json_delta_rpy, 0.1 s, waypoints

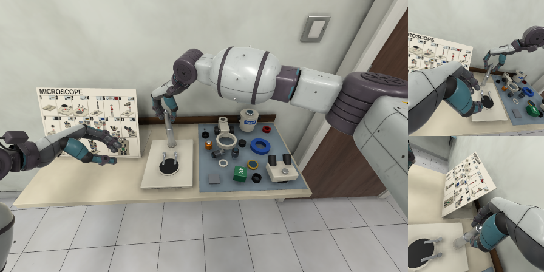R 820 115 923, 0 0 -100, 58 82 0, 25, tips 21 35 153, 34 81 154, 9 80 154. L 594 253 960, 11 -70 -70, -99 -15 0, 32, tips 21 -32 153, 33 -84 155, 9 -84 154. Base. Head -3 43. Camera 232 -4 1351, 73 -4 -68, -5 -100 0

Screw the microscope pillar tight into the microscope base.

{"right": {"position": {"x": 0.3, "y": -0.1, "z": -0.2}, "rotation": {"roll": 0.1, "pitch": 0.1, "yaw": -1.6}, "grip": 0.15, "thumb": {"thumb_x": 0.0, "thumb_y": 4.0, "thumb_z": 0.0}, "index": {"index_x": 0.0, "index_y": -4.2, "index_z": 0.0}, "middle": {"middle_x": 0.0, "middle_y": -4.2, "middle_z": 0.0}}, "left": {"position": {"x": -0.5, "y": -0.6, "z": 0.3}, "thumb": {"thumb_x": 0.1, "thumb_y": 0.0, "thumb_z": -0.4}, "index": {"index_x": 0.0, "index_y": -0.2, "index_z": 0.0}, "middle": {"middle_x": 0.0, "middle_y": -0.2, "middle_z": -0.5}}, "base": {"forward": -0.1, "left": 0.0, "turn_left": 0.0}, "head": {"pan": 0.3, "tilt": 0.0}}
